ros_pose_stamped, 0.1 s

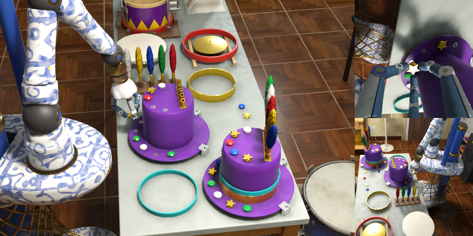R 237 294 92, 17 2 -99, 98 10 17, 27, tips 0 -23 146, 18 10 145, -18 10 146. Base. Camera 684 -1092 1260, -15 76 -64, 98 18 -2
pose: {position: {x: 0.2370, y: 0.2936, z: 0.0917}, orientation: {x: 0.669, y: 0.738, z: 0.064, w: 0.057}}
gripper: {position: 0.0266}
thumb: {thumb_x: 0.0000, thumb_y: -0.0227, thumb_z: 0.1459}
index: {index_x: 0.0181, index_y: 0.0100, index_z: 0.1453}
middle: {middle_x: -0.0178, middle_y: 0.0104, middle_z: 0.1456}
base: {forward: 0.0000, left: 0.0000, turn_left: 0.000}

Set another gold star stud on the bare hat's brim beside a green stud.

pose: {position: {x: 0.2446, y: 0.2800, z: 0.0724}, orientation: {x: 0.675, y: 0.733, z: 0.065, w: 0.057}}
gripper: {position: 0.0118}
thumb: {thumb_x: 0.0000, thumb_y: -0.0205, thumb_z: 0.1452}
index: {index_x: 0.0158, index_y: 0.0084, index_z: 0.1443}
middle: {middle_x: -0.0150, middle_y: 0.0091, middle_z: 0.1445}
base: {forward: 0.0001, left: -0.0001, turn_left: 0.000}
